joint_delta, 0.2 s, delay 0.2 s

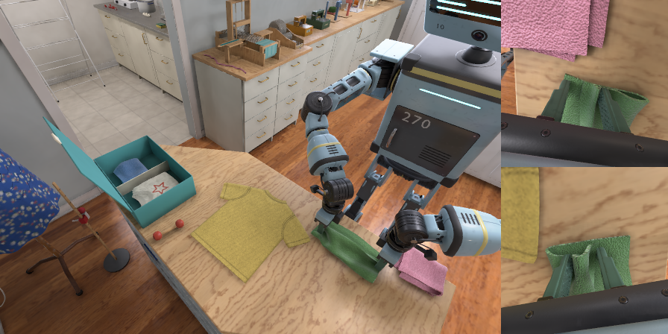R joints 92 18 -107 74 86 -69 -33, 515 -104 20, 0 0 -100, -100 -1 0, 35. L joints 83 22 -93 81 75 -78 -30, 492 107 20, 0 1 -100, 100 0 0, 41. Torso joints 502. Base. Camera 1064 49 818, -51 -50 -70, -70 72 0

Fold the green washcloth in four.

R502511494532495501523534 L498506498515497499510505 B500500500
